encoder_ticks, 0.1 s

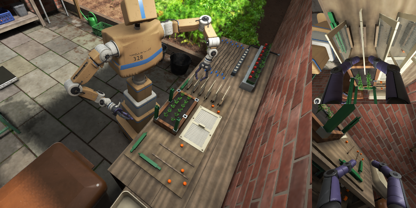R joints 4 66 -84 112 71 6 83, 363 -342 145, 97 25 0, 16 -60 78, 38, tips 0 -28 146, 0 27 147. L joints 108 58 -119 97 -60 21 -34, 405 342 154, 6 -34 -94, 97 25 -3, 20, tips 0 19 146, 0 -18 147. Torso joints 556. Base. Camera 903 -611 1073, -45 42 -79, 64 76 4
2093,2804,1094,3321,2861,2113,2994,38,0,-28,146,0,27,147,3279,2707,697,3147,1368,2283,1658,20,0,19,146,0,-18,147,556,0,0,2048

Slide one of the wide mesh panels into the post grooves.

2093,2804,1093,3321,2862,2114,2994,38,0,-28,146,0,27,147,3253,2705,695,3138,1389,2272,1652,13,0,15,146,0,-13,146,556,0,0,2048
